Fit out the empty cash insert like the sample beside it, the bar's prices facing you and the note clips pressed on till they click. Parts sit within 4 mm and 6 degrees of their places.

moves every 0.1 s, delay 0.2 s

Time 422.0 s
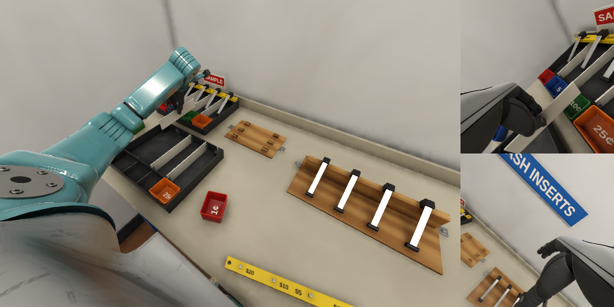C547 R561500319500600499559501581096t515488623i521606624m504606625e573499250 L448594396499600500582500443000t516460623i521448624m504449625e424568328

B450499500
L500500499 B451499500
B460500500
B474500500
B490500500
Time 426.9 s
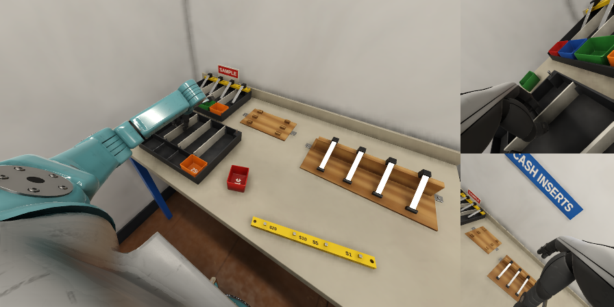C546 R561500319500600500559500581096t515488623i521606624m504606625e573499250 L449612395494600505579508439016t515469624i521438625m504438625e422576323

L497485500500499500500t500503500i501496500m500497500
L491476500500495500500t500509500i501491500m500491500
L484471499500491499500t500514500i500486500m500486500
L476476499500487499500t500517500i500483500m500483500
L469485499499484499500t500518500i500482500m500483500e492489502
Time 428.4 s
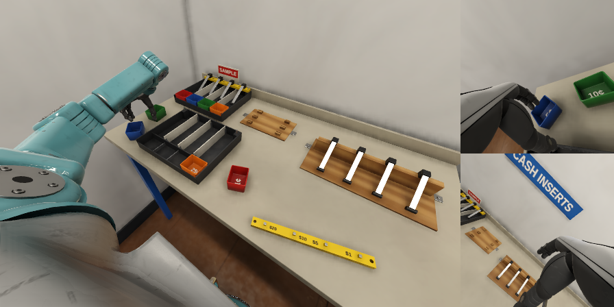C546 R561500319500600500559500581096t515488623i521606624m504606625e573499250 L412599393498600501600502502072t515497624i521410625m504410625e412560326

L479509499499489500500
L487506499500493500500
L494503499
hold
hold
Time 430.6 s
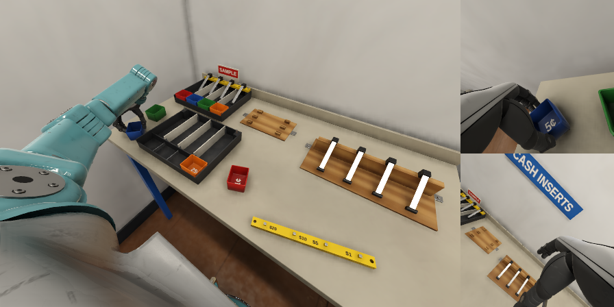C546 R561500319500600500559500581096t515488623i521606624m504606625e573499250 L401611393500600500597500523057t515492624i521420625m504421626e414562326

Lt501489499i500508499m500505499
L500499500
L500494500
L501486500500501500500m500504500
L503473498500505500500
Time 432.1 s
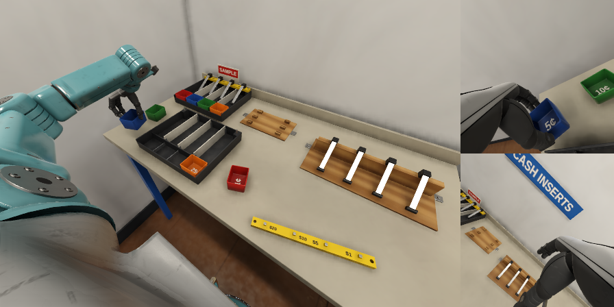C546 R561500319500600500559500581096t515488623i521606624m504606625e573499250 L408593387499600500597501475054t515489624i521421625m504420625e397550317

L511500492499519499500e491461488
L511500492500519499500e494466489
L510500492500519499500
L510499492500519500500
L510500492500519500500
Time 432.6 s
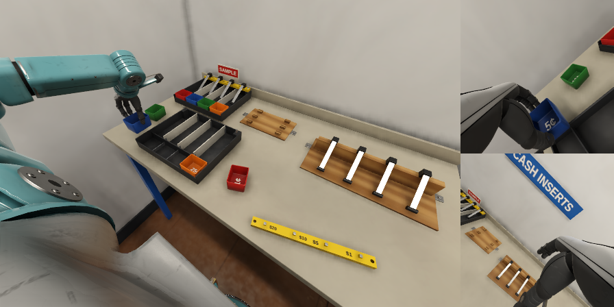C546 R560500318500600500559500581096t515488623i521606624m504606625e573498250 L414593382499600500582500443054t515489624i521421625m504420625e391530310

L510499493500519500500
L510500493499519499500
L510500492499519499500
L510499492500519500500
L511499492500519500500
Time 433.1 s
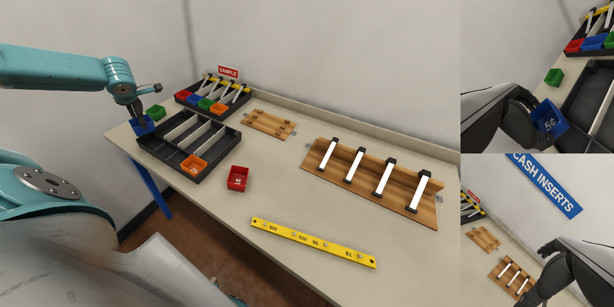C546 R561500319500600500559500581096t515488623i521606624m504606625e573499250 L419593378500600500557500418054t515489624i521421625m504420625e389519305

L511500492500519500500
L510500493500519500500
L510500493500519499500
L510500492500519499500
L511499492500519500500
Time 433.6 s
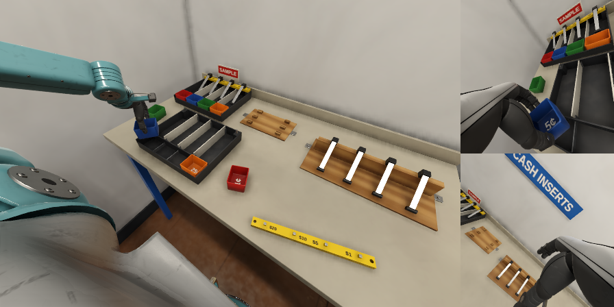C546 R561500319500600500559500581096t515488623i521606624m504606625e573499250 L425593374499600500524500403054t515489624i521421625m504420625e389512300

L511499492500519500500
L510500492500519500500
L510501492500519500500
L510500492500519500500
L510500492499519500500
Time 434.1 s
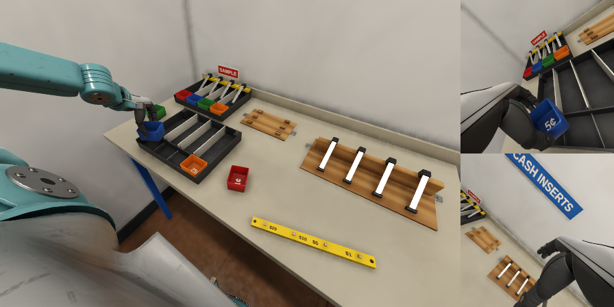C546 R561500319500600500559500581096t515488623i521606624m504606625e573499250 L431593370499600500488500401054t515489624i521421625m504420625e389508296

L511501492499519500500
L510504493500519499500
L509507493500517499500
L506508495500513500500
L505508497500509500500
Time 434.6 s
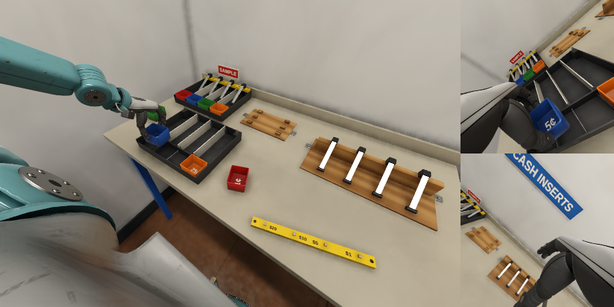C546 R561500319500600500559500581096t515488623i521606624m504606625e573499250 L436594365500600500454500411054t515489624i521421625m504420625e393502297

hold
L501502499
hold
hold
L500507500
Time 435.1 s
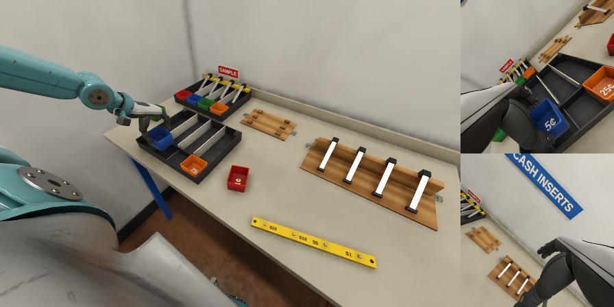C546 R561500319500600500559500581096t515488623i521606624m504606625e573499250 L438597364500600500443500418054t515489624i521421625m504420625e391505297

L501513499500499500500
L502517499e501508509
L502518500
L500519500
L500518500
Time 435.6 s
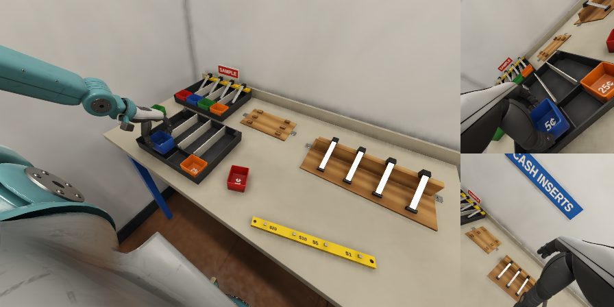C546 R561500319500600500559500581096t515488623i521606624m504606625e573499250 L439601364500600500443500418054t515489624i521421625m504420625e392506300

L500513500
L500508500
hold
L500502500
hold
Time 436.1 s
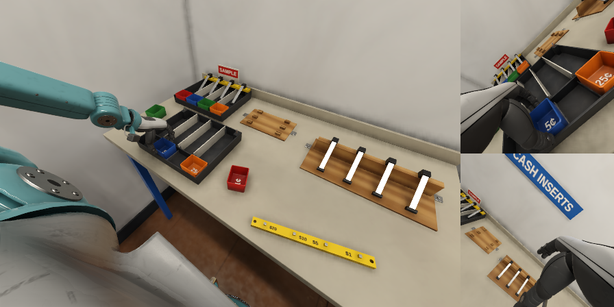C546 R561500319500600500559500581096t515488623i521606624m504606625e573499250 L439609364500600500443500417054t515489624i521421625m504420625e389515302

hold
Lt501491500i499505500m500502500
L499501499t500497500i500502500m500501500
Lt500501500i500499500m500499500
Lt500501500m500499500
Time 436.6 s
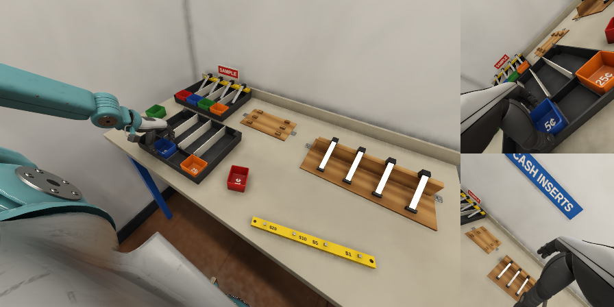C546 R561500319500600500559500581096t515488623i521606624m504606625e573499250 L439609364500600501444501417054t516490624i521421625m504420625e389515302

L500501500t500502500i500498500m500498500
Lt500502500i500497500m500497500
Lt500505500i500493500m500492500
Lt500504500i500493500m500491501
Lt500502500m500492501
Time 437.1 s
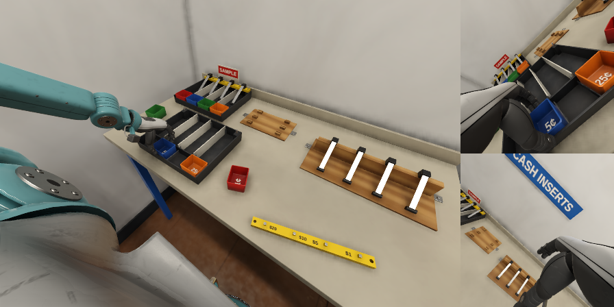C546 R561500319500600500559500581096t515488623i521606624m504606625e573499250 L439609364500600500444500417059t515493624i521418625m504419625e389515302

R500502499t500505501i500495501m500495500 L500497500m500498500
R499508497t500510501i500490501m500489500e509503497 L501491500t500499500m500501500
R498518495500499500500t500511501i500488501m500488500e518506495 L505481501500499500500
R498529491500497500500t500513500i500488500m500488500e528511492 L513470502500496500500
R497538488500497500500t500512500i500489500m500488500e533514489 L523463504500493500500t500501500i500498500m500499500
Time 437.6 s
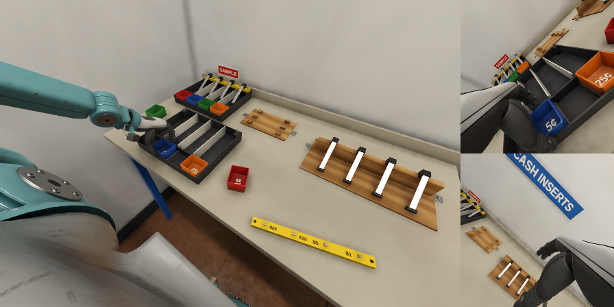C546 R560502318500600500559500581092t515493624i521600625m504601625e575499250 L439608364500600500444500417070t515496624i521412625m504410625e390513302

R496543487500497501500t500512500i500489500m500488500e532511485 L532462506500489500500
R495544487500497501500t500513500i500489500m500488500e528505482 L539466508500487500500
R495544487499497500500t500511500i500489500m500488500e524503481 L544472509500486500500
R496539488499497500500i500496499m500497499e518501484 L542479509500487500500e503554531
R497530491500497501500t500498500i500499500m500499500e513504490 L531488507500489500500e503577529
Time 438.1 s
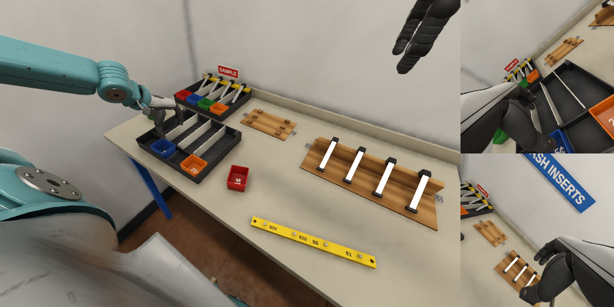C546 R558521312500600501555500584055t515512624i521581626m504582625e590504243 L452590366500600500457500410071t515496624i521410625m504410625e390511302

R497521493500498501500t500502500i500498500m500497500 L522495506501491500500e512590525
R497519494t501511498i500492499m500496499 L521498505500492500500e525579524
R498518494500499500500t500501500i500499500m500499500 L523498505500493501500
R499526493500498500500t500504500i500497500m500499500 L531500506500490501500
R497536489500497500500t499497501i500502501 L543501508500486501500
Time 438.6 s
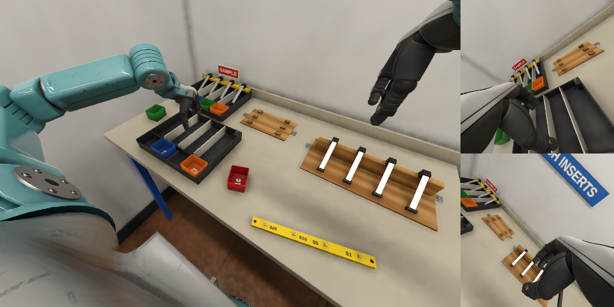C546 R556537307500600500551500586039t515520624i521573625m504574625e597507238 L469584370501600500476500403071t515496624i521410625m504410625e397549316

R496543487499497500500 L552501510500484501500
R496545487499497500500i500501500 L555500510500483501500
R495544486500497501500t500499500e511520497 L554500510501482500500
R495544486500496501500 L554501510501482500500
R496545486500496500500 L554501510500483500500e566493506
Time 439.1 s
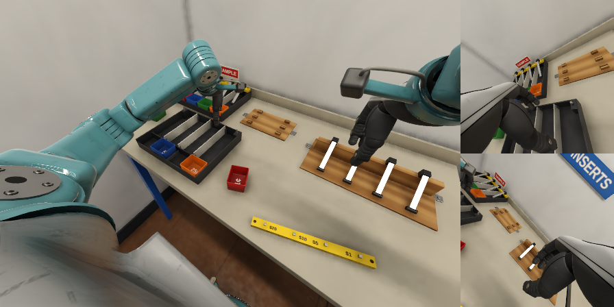C546 R555556302500600500547500588038t515521625i521573626m504573625e603517237 L491583374500600499501499400071t515496624i521410625m504410625e429567330

R495545487500497500500 L554500510501483500500e563484502
R494545486500497500500e506532501 L551500509501483500500
R495545486500497500500 L549502510500484500500
R497545487500497500500 L540502509500487500500
R496544486500497500500 L527501505501492500500
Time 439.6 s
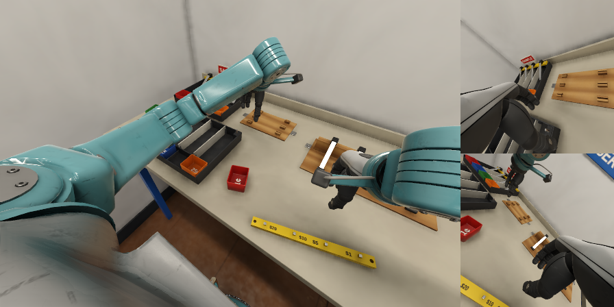C546 R552580294500600500541500591038t515520625i521573625m504573625e607530237 L520583379499600500533500406071t515496624i521410625m504410625e465563333

R494543486500496500500 L513501503501496499500
R494541487500496500500e501524497
R497534490e501518497 L501501501
R498523493500499500500
R498512496
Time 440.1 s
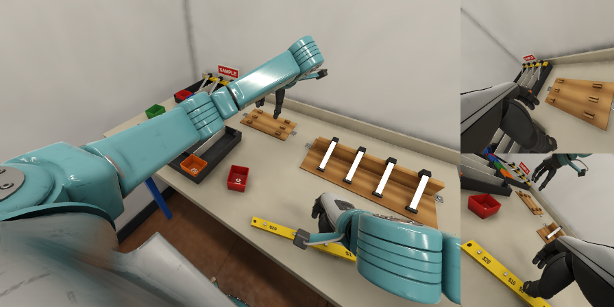C546 R549604287500600500535500594038t515520625i521573625m504573625e608545236 L533583382499600500546500411071t515496624i521410625m504410625e481557329

R499505499
R500501500
hold
hold
hold
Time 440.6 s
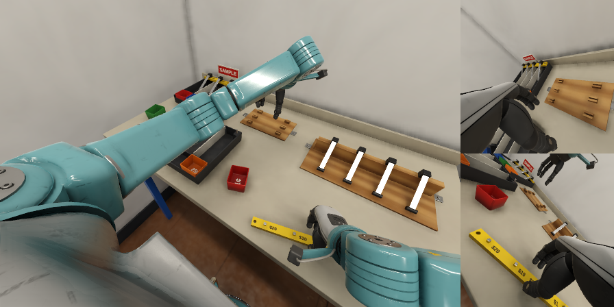C546 R549610285500600500534500594038t515520625i521573625m504573625e608549235 L533584382500600500546500411071t515496624i521410625m504410625e481557329

hold
R501500501
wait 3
R500503500
R500507500t500504500i500497500m500498501
R500514500t500506500i500495500m500496501
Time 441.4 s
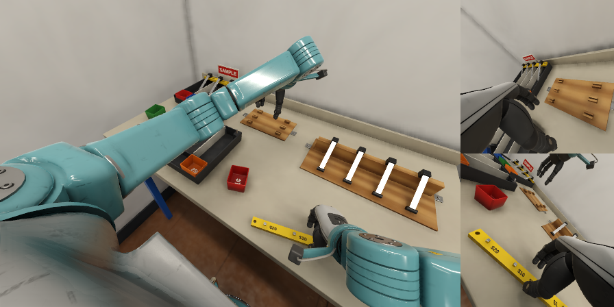C546 R549610285500600500534500594038t515520625i521573625m504573625e608549235 L533584382500600500546500411071t515496624i521410625m504410625e481557329

R500518501i500495500m500495500
R499516500t500505500i500495500m500494500
R499510500t500505500i500495500m500494500
Rt500505500i500495500m500495500
Rt500500499i500495500m500494500
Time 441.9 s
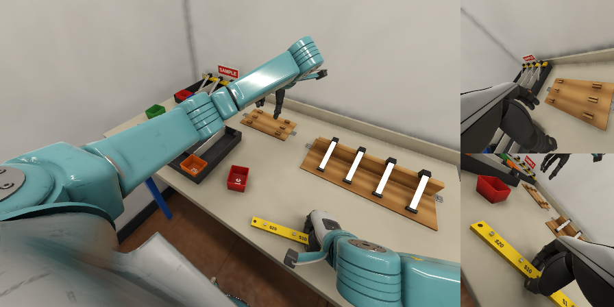C546 R549618285500600500534500594025t515527625i521567625m504567626e607554235 L533584382500600500546500411071t515496624i521410625m504410625e481557329

Rt500503499i500498499m500498499
Rt501508498i500496499
Rt501514497i500496498m500498498
Rt501513497
Ri500494498m500496499
hold
R501501501
R503499504500502500500
R505496509500505500500
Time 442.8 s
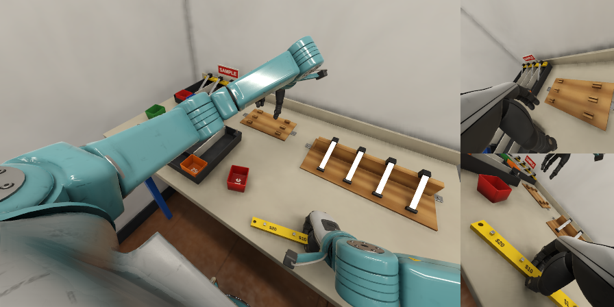C546 R549618285500600500534500594021t515529624i522564625m504565625e607554235 L533584382500600500546500411071t515496624i521410625m504410625e481557329

R509491516500510500500e496493508
R512487522500515500500e494491511
R514485526500517500500e492493512
R515484528500518500500e491493513
R516483529500519500500
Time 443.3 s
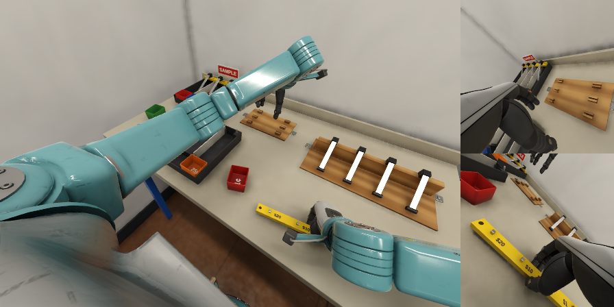C546 R552615292500600500547500588021t515529624i522564625m504565626e606552238 L533583382500600500546500411071t515496624i521410625m504410625e481557329

R516483529501519500500
R515484528501518500500
R516484528500518499500
R516484529500519499500
R515484528500519500500e483489516
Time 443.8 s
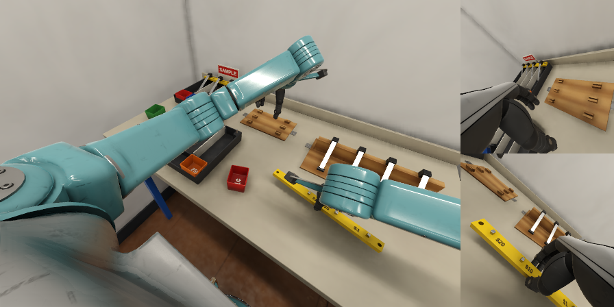C546 R561606307499600500574501567021t515529624i522564625m504565626e600549245 L533583382499600500546500411071t515496624i521410625m504410625e481557329

R515485527500517500500
R514486525501516499500
R510489518501512499500
R506493511500507500500
R503497505500503500500
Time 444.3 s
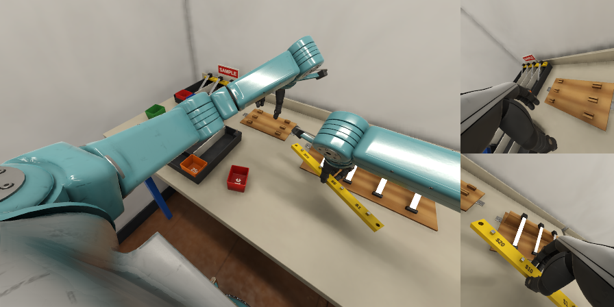C546 R569598321499600500592501539021t515529624i522564625m504565626e590545253 L533583382499600500546500411071t515496624i521410625m504410625e481557329

R501499502
hold
hold
B501500501
B504502507
B509506518
